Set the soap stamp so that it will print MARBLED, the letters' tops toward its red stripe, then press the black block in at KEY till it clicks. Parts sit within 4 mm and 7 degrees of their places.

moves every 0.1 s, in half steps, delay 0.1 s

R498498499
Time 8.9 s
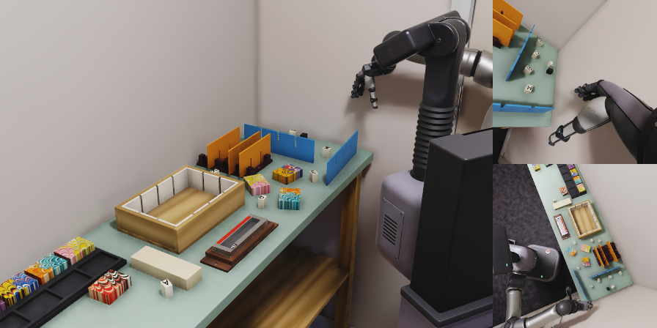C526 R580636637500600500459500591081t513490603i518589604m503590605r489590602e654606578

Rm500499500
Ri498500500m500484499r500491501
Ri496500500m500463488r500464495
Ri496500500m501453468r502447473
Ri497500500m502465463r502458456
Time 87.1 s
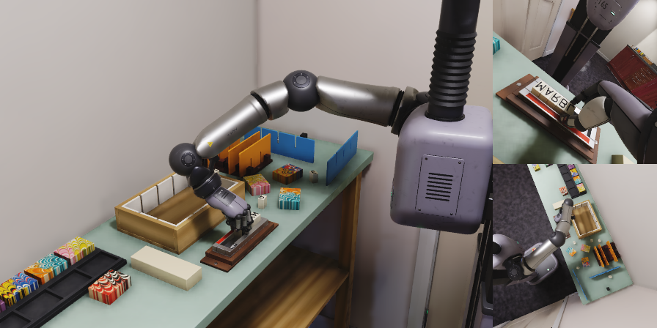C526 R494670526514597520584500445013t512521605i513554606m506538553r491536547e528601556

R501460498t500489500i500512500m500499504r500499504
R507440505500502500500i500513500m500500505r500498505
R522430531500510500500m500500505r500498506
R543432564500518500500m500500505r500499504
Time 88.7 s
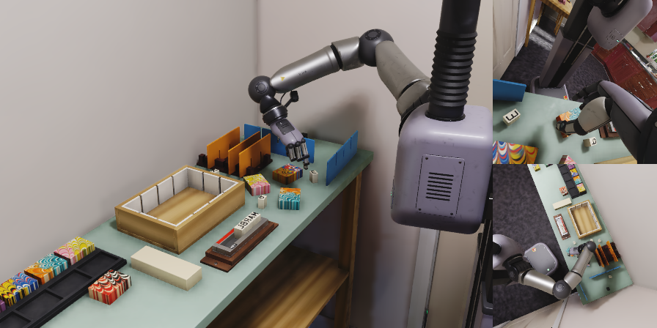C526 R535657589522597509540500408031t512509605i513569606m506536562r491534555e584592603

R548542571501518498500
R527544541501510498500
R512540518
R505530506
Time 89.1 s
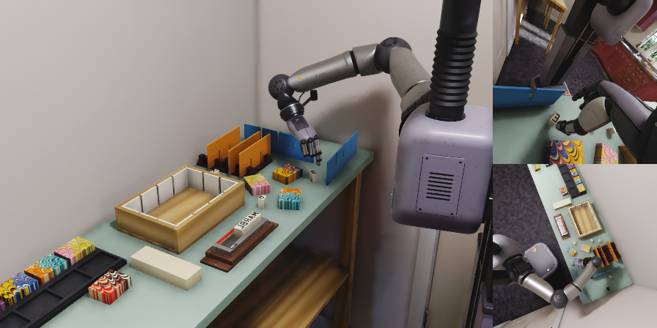C526 R542663600523597507530499405031t512509605i513569606m506536562r491534555e589596605

R502518501
hold
hold
hold
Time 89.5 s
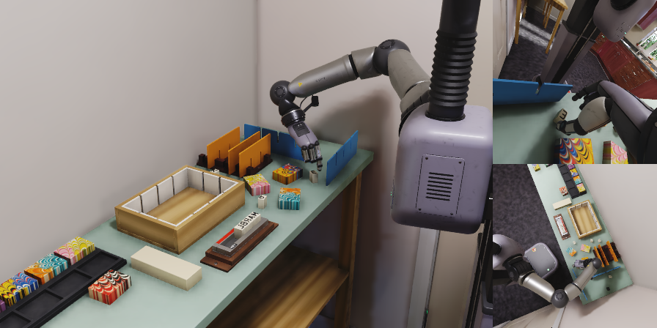C526 R543667601523597507530500405031t512509605i513569606m506536562r491534555e589597605

hold
hold
R500500497
hold
hold
R498498499
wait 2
R500498497
hold
R500500497t500504500i500496500
R500510497t500505500i500495500
R498520499t500505500
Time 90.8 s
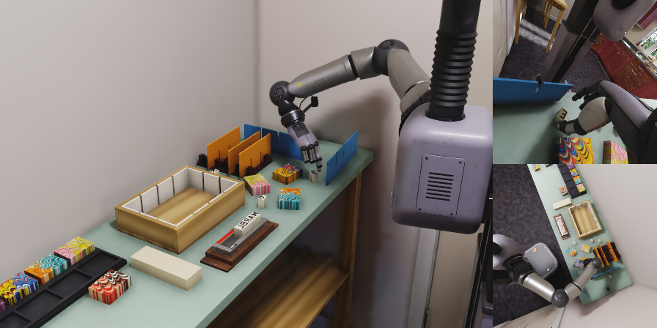C526 R543667601523597507530500405030t512510605i513568606m506536562r491534555e588597605

R498532499t500505500i500494500
R498536499t500504500i500494500
R500532497t500504500i500494500
R500526497t500504500i500494500
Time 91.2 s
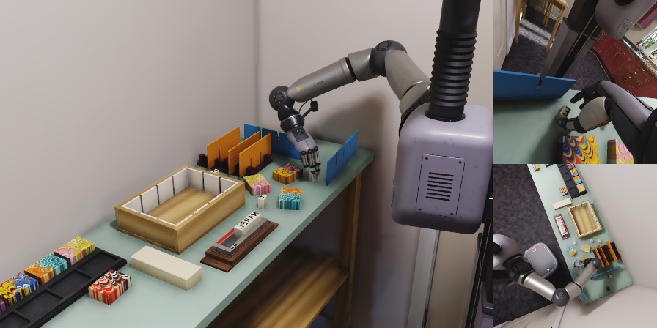C526 R542671601523597507530500405020t513516605i513561606m506536562r491534555e587598605

Rt500504500i500494500
Rt500505500i500494500
Rt500505500i500493500
Rt500505500i501493500
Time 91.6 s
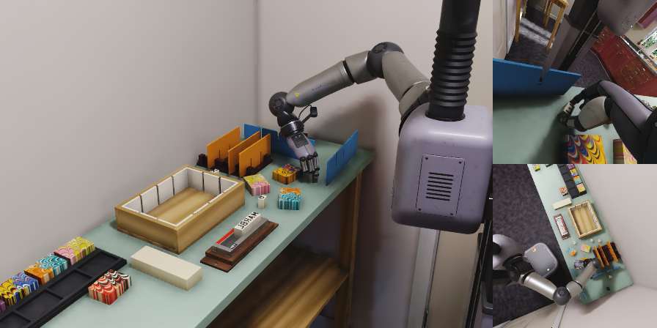C526 R542674601523597507530500405012t513520605i513554606m506536562r491534555e585599605

R501496498t500504499i501495498
R501490498t501508497i502491496m500500498r500500498
R500466497t501513496i502488495m500500497
R497438493500494500500i502489496r500500497
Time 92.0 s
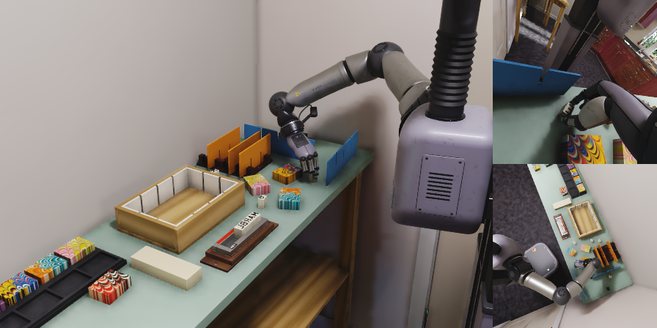C526 R542674601523597507530500405010t513521605i513551606m506536562r491534555e585599605

R487418476500474500500m500500497
R479412461500450500500m500500497r500500498
R469424446500432500500r500500498
R466442441500424500500m500500497r500500498
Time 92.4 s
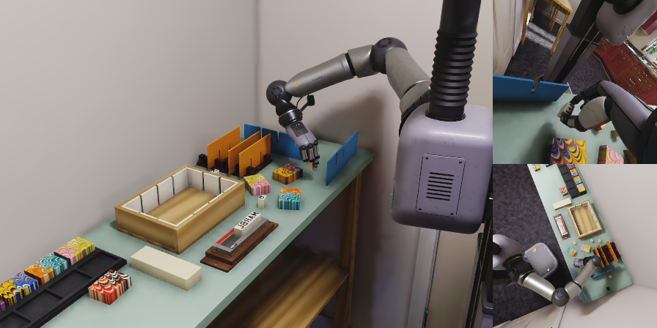C526 R541664599522597509540500408010t513522604i514551605m506536558r491534552e586595604

R465460439500422500500
R465472439500422500500m500500497r500501498
R465478439500422500500
R467484440500420500500
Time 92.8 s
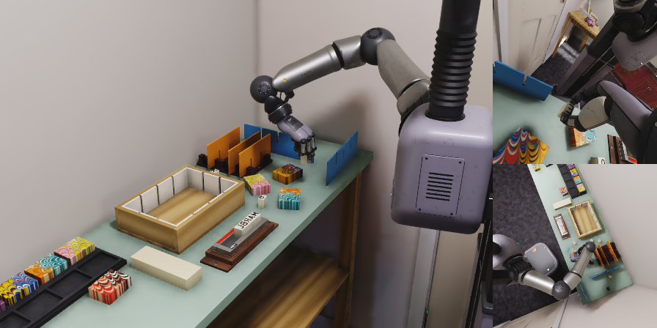C526 R535656590516597518574500432010t513522604i514551605m506536555r491534549e577588600

R466486441500420500500t502512497m500501499r500501498
R466490441500420500500
R466492441500422500500
R467494440500422500500
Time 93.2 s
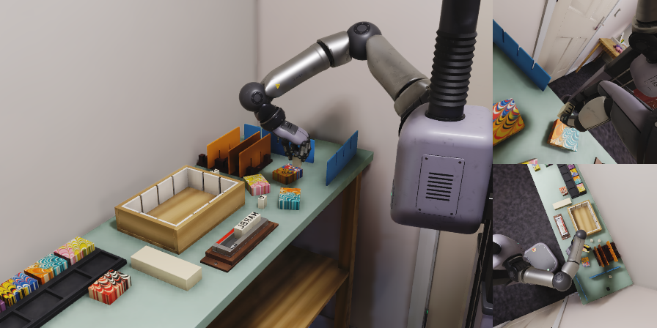C526 R529654581507597523595500470010t513522604i514551605m506537553r491535547e567584595

R467496440500422500500e450470453
R467496440500420500500e453468449
R466498441500420500500
R466498441500420500500
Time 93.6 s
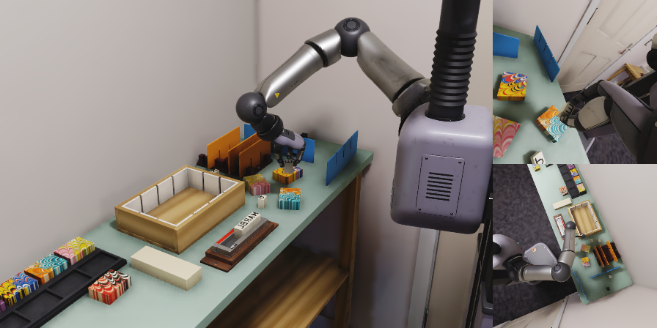C526 R524653572497597524599500512010t513522604i514551605m506537553r491536547e559579588

R467498442500422500500
R466498441499422502500
R466498441500422500500
R464498443500420500500
